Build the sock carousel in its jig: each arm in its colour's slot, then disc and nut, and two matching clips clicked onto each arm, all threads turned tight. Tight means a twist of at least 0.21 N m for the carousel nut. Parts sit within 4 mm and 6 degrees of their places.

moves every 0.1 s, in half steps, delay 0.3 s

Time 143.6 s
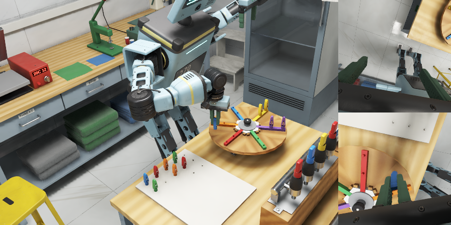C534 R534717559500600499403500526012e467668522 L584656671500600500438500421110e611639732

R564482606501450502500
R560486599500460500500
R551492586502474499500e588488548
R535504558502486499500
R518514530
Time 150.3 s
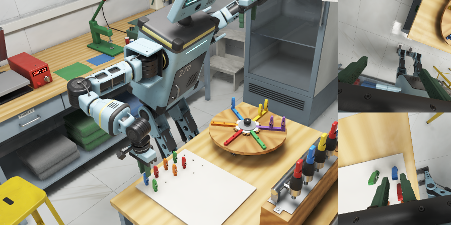C534 R456741503500600500429500571024e398667550 L584656671500600500438500421110e611639732

hold
hold
R500500500500500500476
hold
hold
hold
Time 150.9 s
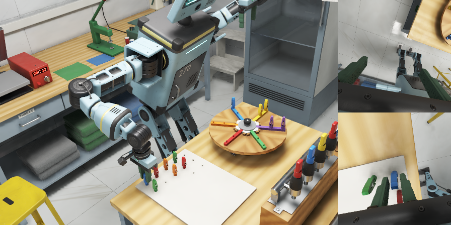C534 R456745503500600500429500571024e398667549 L584656671500600500438500421110e611639732

hold
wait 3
R500486500
R501466502
R507438505e492504509
R516416512500498500500
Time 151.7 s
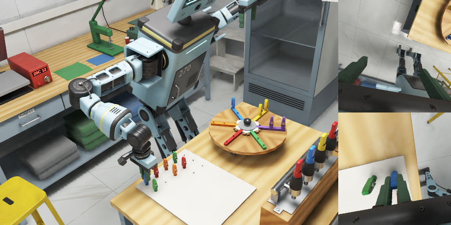C534 R456744503500600500429500571012e398667549 L584656671500600500438500421110e611639732

R540416531500494500500
R566428551501488502500
R584454565501478502500
R592476571502472499500
R593486573502470499500
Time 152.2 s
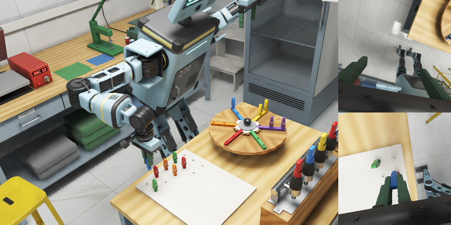C534 R465724510500600499426500567012e398667549 L584656671500600500438500421110e611639732

R594488574502468499500
R594488574503468500500
R596488576500468500500e589502441
R594488574500470500500
R595486571502470499500
